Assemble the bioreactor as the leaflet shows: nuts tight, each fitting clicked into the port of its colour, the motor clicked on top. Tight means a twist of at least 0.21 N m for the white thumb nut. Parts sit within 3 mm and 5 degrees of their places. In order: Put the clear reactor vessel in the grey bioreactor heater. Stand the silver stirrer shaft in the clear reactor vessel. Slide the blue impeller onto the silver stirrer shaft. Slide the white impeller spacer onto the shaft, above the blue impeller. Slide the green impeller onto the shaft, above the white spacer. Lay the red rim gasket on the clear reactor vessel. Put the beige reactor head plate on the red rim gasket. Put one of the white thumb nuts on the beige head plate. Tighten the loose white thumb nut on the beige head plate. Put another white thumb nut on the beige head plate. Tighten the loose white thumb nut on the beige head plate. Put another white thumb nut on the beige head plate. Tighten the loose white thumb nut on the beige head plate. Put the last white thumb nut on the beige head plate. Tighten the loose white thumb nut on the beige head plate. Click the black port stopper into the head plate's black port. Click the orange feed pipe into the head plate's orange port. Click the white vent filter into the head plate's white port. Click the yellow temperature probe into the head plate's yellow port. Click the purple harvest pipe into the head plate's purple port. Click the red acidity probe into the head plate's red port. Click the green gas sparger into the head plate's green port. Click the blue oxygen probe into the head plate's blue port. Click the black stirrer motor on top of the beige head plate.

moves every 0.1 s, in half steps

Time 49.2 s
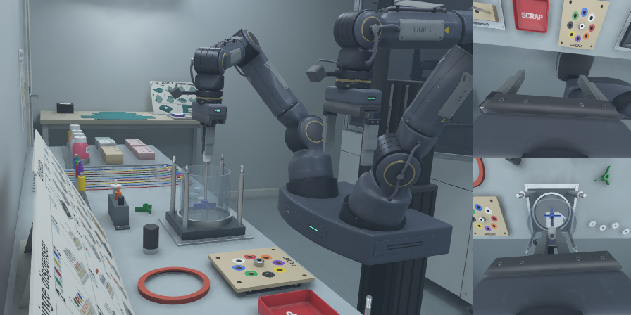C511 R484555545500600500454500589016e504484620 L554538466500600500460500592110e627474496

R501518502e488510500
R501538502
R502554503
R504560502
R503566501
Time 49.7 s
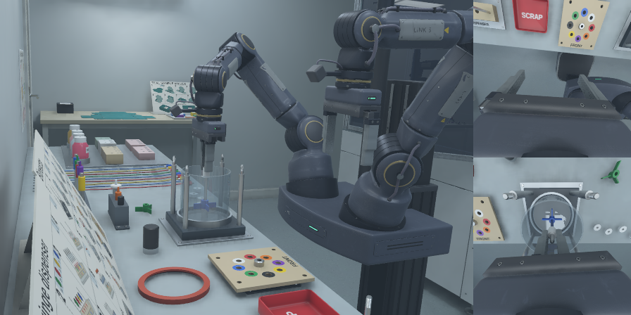C511 R484567545500600500454500589016e500487619 L554538466500600500460500592110e627474496

R501564502
R501552502
R501536502
R502518503
hold
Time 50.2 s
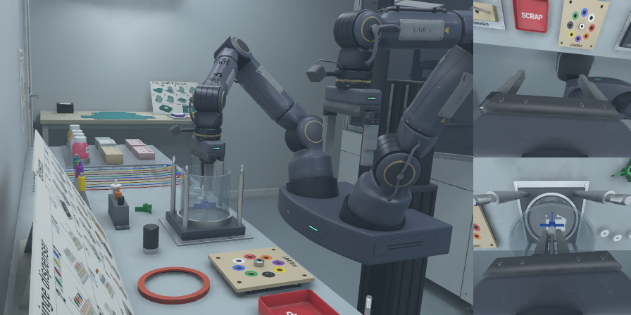C511 R484578545500600500454500589016e497490617 L554538466500600500460500592110e627474496

R501498502
hold
R501498502500498500515
R501498502500498500514
R501498502500500500500
hold
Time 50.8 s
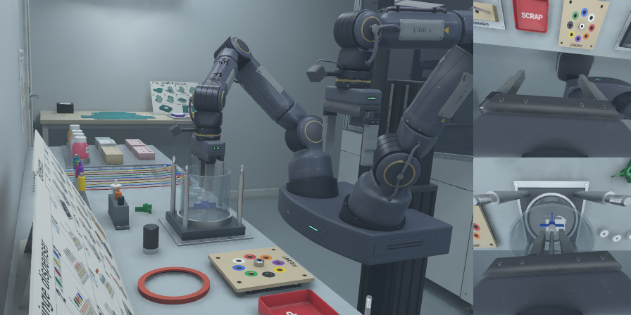C511 R484578545500600500453500588031e497490617 L554538466500600500460500592110e627474496

hold
hold
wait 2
R503480501500500500504e502500506
R503460501
R501440502
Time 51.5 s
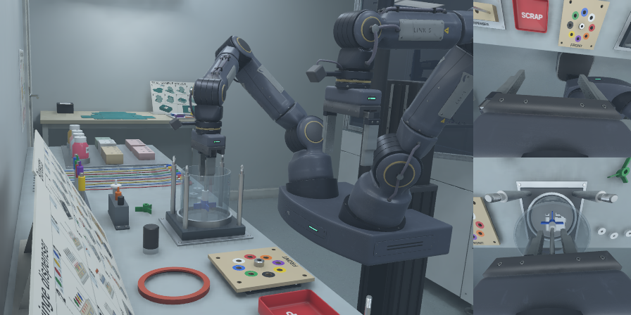C511 R484572545500600500453500588034e498490618 L554538466500600500460500592110e627474496

R501432502
R501428502
R499428503
R493436507
R482450516
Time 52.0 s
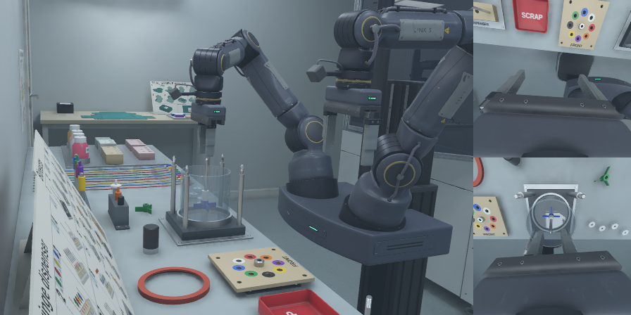C511 R483554546500600500453500588034e504484620 L554538466500600500460500592110e627474496

R457464533e499502520
R433476550e492508529
R419492559
R417502560
R419516559
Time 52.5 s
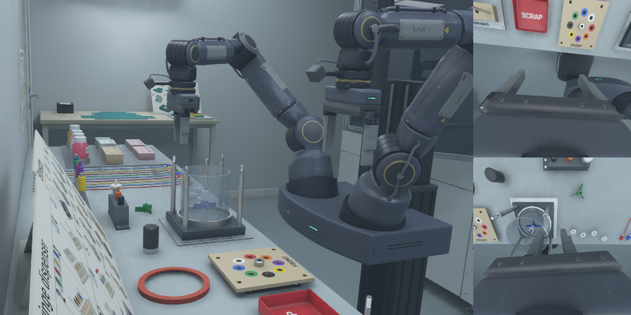C511 R463551560501600500453500588034e502486627 L554538466500600500460500592110e626474496

R422532557
R431554551
R441570545e469536515
R452582536e468540513
R462590529e469540511
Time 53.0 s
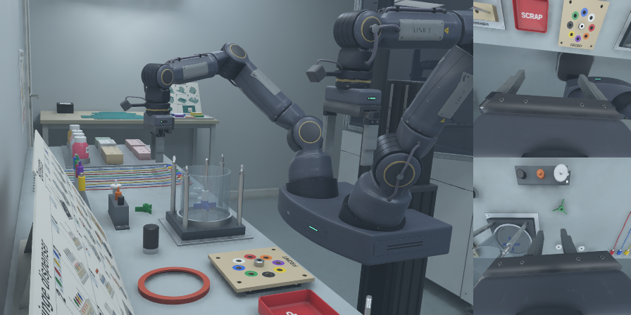C511 R447569571501600500453500588034e495494631 L554538466500600500460500592110e627474496

R468592525
R470594524
R476590518
R483580514
R491558508
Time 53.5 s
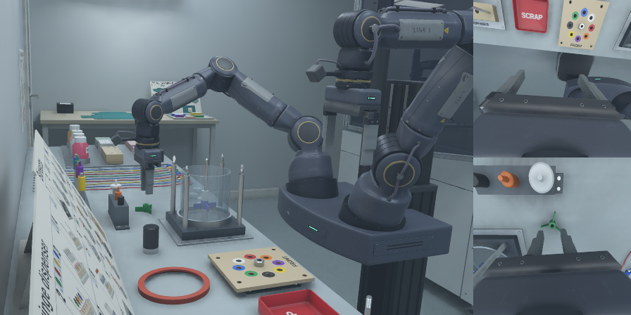C511 R440593576501600500453500588034e488505632 L554538466500600500460500592110e627474496

R498538504
R501516502
R503504501e496508505
hold
hold
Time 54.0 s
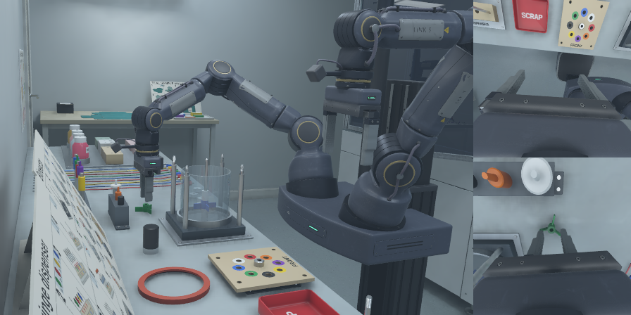C511 R439596576500600500453500588034e486508632 L554538466500600500460500592110e627474496

R502508499
R503520498
R502524499
R502520499
R501510502
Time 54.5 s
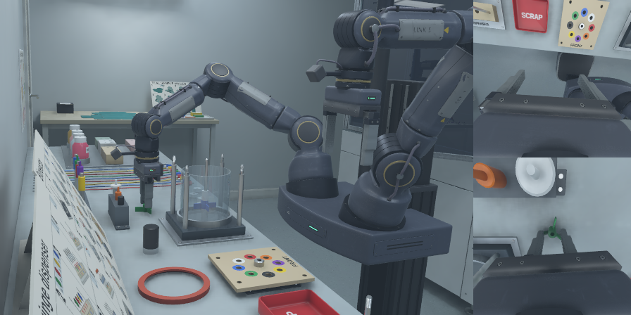C511 R440601576500600500453500588034e485510631 L554538466500600500460500592110e627474496

R501502502
hold
hold
R503498501500500500466
hold
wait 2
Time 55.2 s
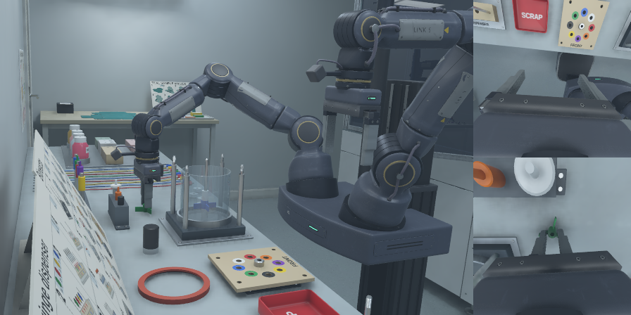C511 R440601576500600500453500588017e485510631 L554538466500600500460500592110e627474496

hold
hold
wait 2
R500480500
R502458499500498500500
R511430495500492500500
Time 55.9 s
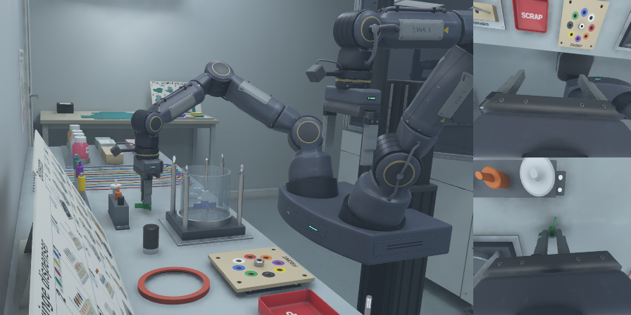C511 R440597576500600500453500588016e486508631 L554538466500600500460500592110e627474496

R520408490500486500500
R524400485500482500500e527462504
R525400484500480500500
R528404484500478500500
R530400481500476500500
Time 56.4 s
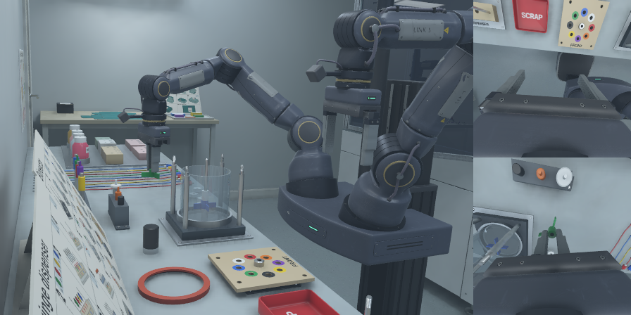C511 R445571572500600500439500579016e493497632 L554538466500600500460500592110e627474496

R535406477500476500500
R542410473500474500500e521476491
R554418465500472500500
R564432459501472497500
R573450451502472499500
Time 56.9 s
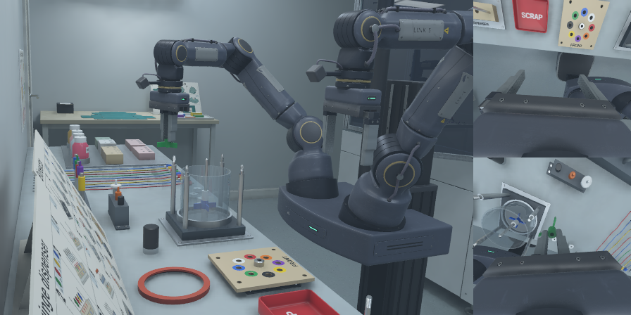C511 R458549563500600500421500562016e500489630 L554538466500600500460500592110e627474496

R581468445500474500500
R586488445499476498500
R584502446499476498500e500494478
R575514450500478500500e493500478
R561522461500484500500e491504479
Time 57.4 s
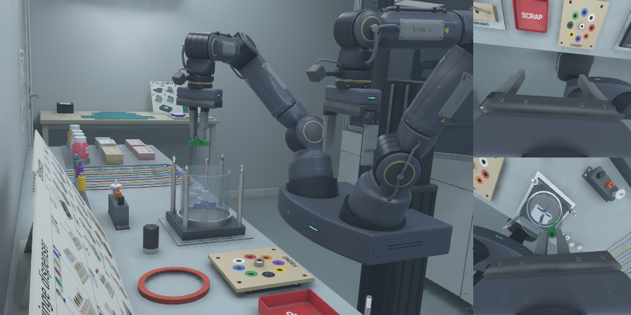C511 R479546549500600500409500542016e502486623 L554538466500600500460500592110e627474496

R536526479499492498500
R516524492497496499500
R504516500
R501506502500500500500
hold
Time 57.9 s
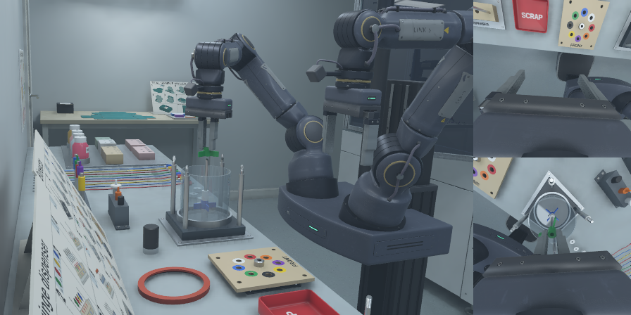C511 R484552545500600500407500538016e500487622 L554538466500600500460500592110e627474496

hold
hold
R502502503
R502506503
R499508503
R501506502
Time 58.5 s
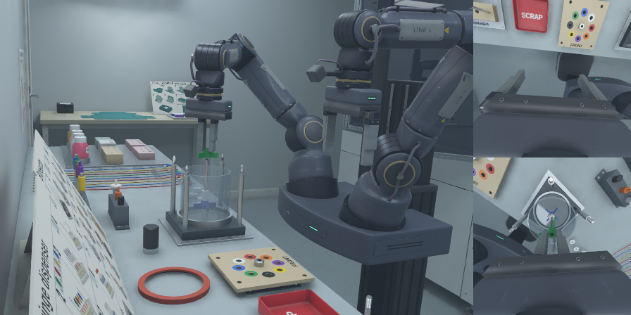C511 R484553545500600500407500538016e500487622 L554538466500600500460500592110e627474496

R501508502
R501508502
R501506502
R504504502
hold
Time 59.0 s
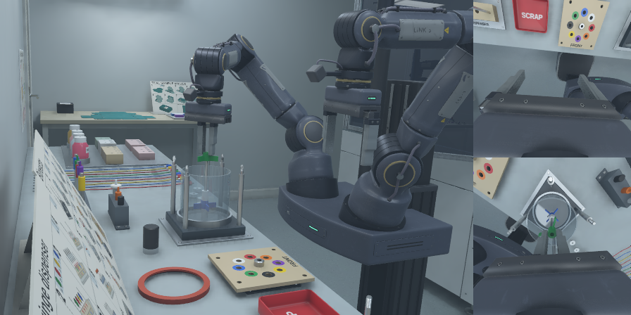C511 R484555545500600500407500538016e500488622 L554538466500600500460500592110e627474496

R501500502
hold
hold
R501514502
R501530502
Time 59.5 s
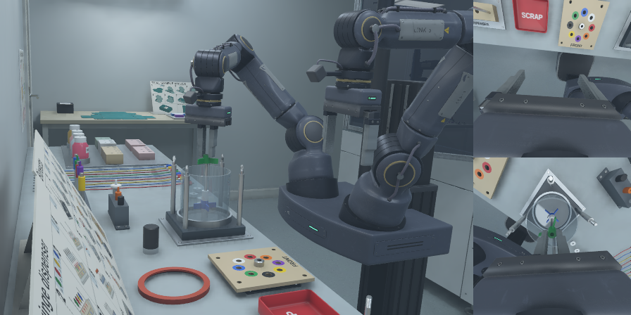C511 R484557545500600500407500538016e499488622 L554538466500600500460500592110e627474496

R501544502
R502554503
R503558501
R503554501
R501542502e483518496
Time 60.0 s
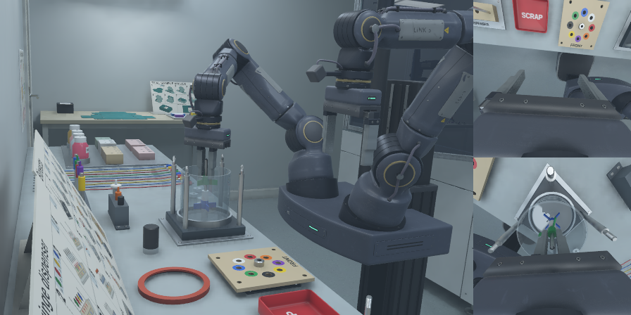C511 R484572545500600500407500538016e496492620 L554538466500600500460500592110e627474496

R501528502e487516499
R502514503
hold
R501498502
hold
R501498502500500500515
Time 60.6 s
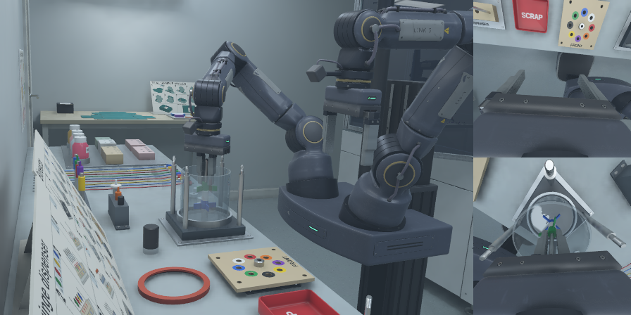C511 R484575545500600500407500538016e494494620 L554538466500600500460500592110e627474496

R501498502500500500514
hold
hold
hold
hold
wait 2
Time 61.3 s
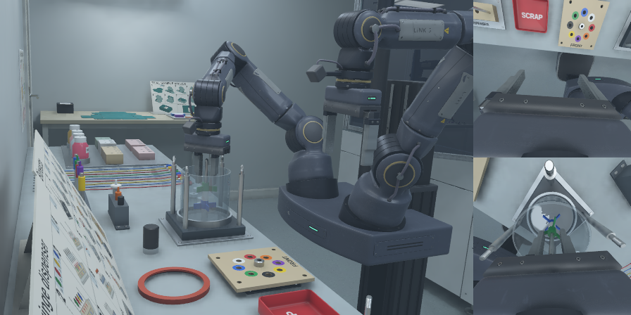C511 R484574545500600500407500538030e494494620 L554538466500600500460500592110e627474496

R501480502 L486510497500500500460
R501458502 L467524493500500500460
R501440502 L445540488500500500460
R501432502 L427552483
R501432502 L419558481498500501460
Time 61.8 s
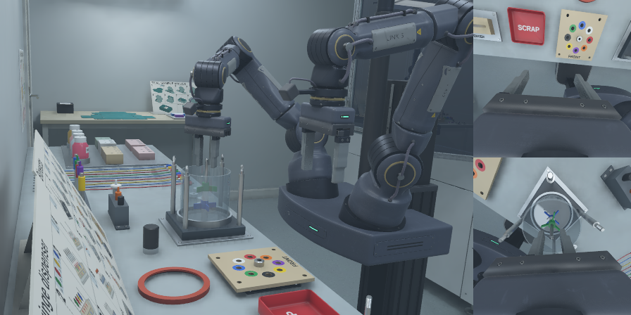C511 R484561545500600500408500538030e498490621 L541548462501600501460500592086e611470496

R502436506e514484507 L419558481498500501460
R505446530500508500500e523480528 L418558479499500503460
R504456559500518500500e539474549 L418560479499500503466
R506464584500524500500 L417562482
R506470598500528500500 L417560482
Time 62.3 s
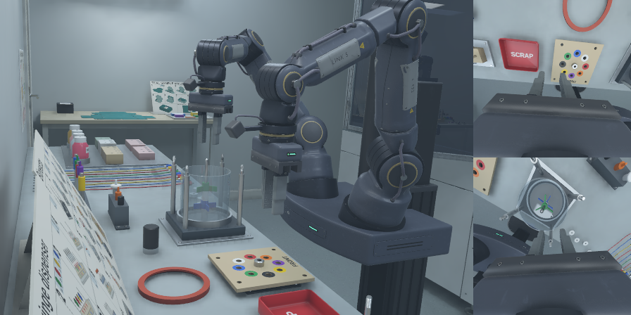C511 R485549559500600499413500550030e508483631 L518564457501600501460500592030e581471495

R507474607500530500500 L418560479498502501500
R507476607502530499500 L418562479
R508478604502530499500 L419564481
R506480606500532500500 L420564480
R507482607500532500500 L422566479
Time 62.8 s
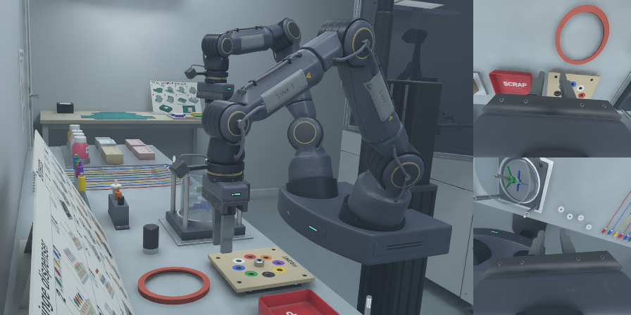C511 R486543587500600499432500573030e537472643 L496582451501600500461500592030e555483490

R509484606502530499500 L426566481
R507484607502530499500 L430566483
R505484604502530499500 L444560486
R506486598502530499500 L467548493
R506488587500526500500 L487532499
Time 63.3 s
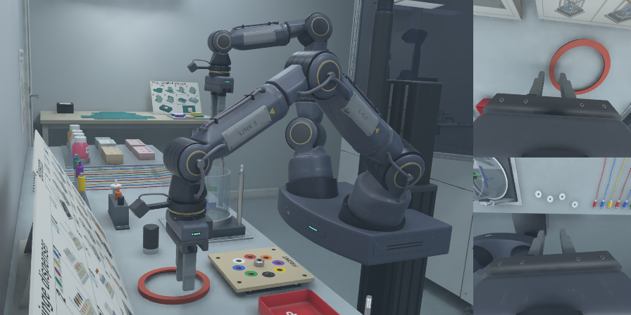C511 R487539615500600499455501589030e561467636 L482598448501600500461500592030e539500485

R507490567501518502500e523496476 L497514499
R505494542503510501500
R503496519502506499500 L502500499
hold
hold
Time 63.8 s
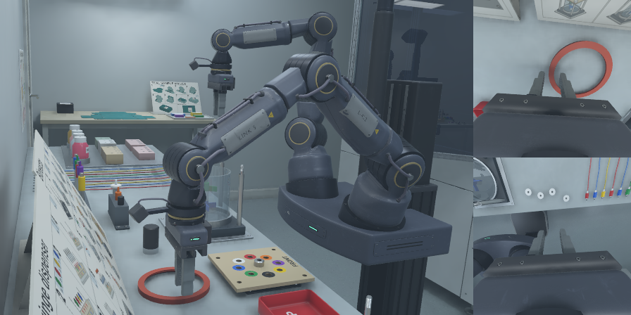C511 R488538623500600500461500592030e565466632 L482599447500600500461500592030e538501485

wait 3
R503500501 L502498499
hold
L503498501
L503498501
hold
L502500499
L502510499
L500522500
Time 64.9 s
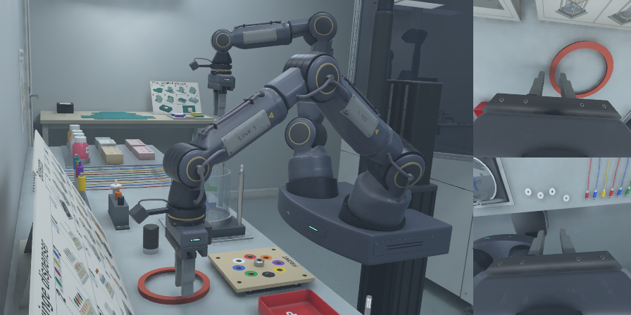C511 R488538623500600500461500592030e565466632 L482600447500600500461500592030e538502485

L501526502
L503520501
L503510501
hold
R503500501
hold
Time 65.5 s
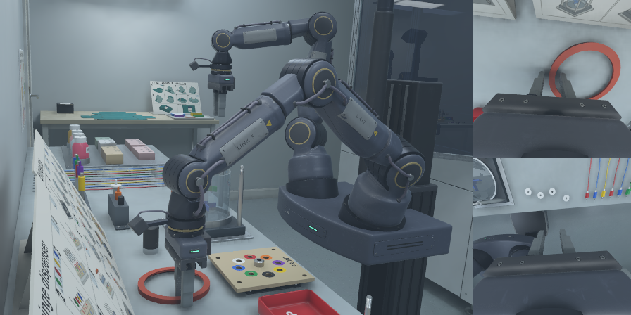C511 R488538622500600500461500592030e565466632 L482605447500600500461500592030e537504484

L502500499501502502470
hold
L503498501500500500500
hold
L501498502
